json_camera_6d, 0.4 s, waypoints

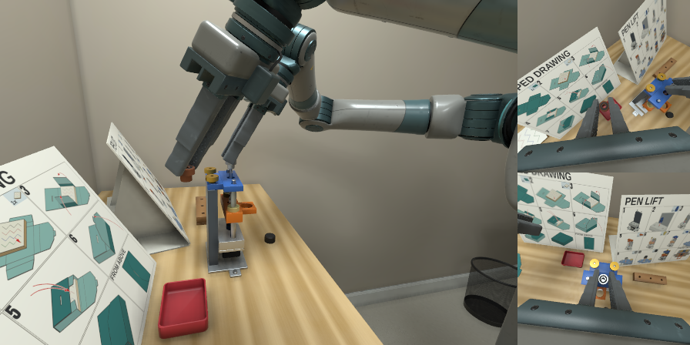R -61 -36 536, -51 85 12, -24 -28 93, 22. L -100 -15 343, -55 73 41, 35 -24 91, 22. Base. Camera 358, 4 -96 -28
{"right": {"position": [-0.061, -0.036, 0.536], "rotation": [-0.824, -0.448, -0.346, -0.240, -0.277, 0.930], "gripper": 0.022}, "left": {"position": [-0.100, -0.015, 0.343], "rotation": [-0.763, -0.635, 0.119, 0.345, -0.245, 0.906], "gripper": 0.022}, "base": [0.000, 0.000, 0.000]}

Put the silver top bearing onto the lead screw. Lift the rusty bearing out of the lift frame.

{"right": {"position": [-0.062, -0.023, 0.540], "rotation": [-0.824, -0.448, -0.346, -0.240, -0.277, 0.930], "gripper": 0.000}, "left": {"position": [-0.100, -0.015, 0.343], "rotation": [-0.763, -0.635, 0.119, 0.345, -0.245, 0.906], "gripper": 0.000}, "base": [0.000, 0.000, 0.000]}
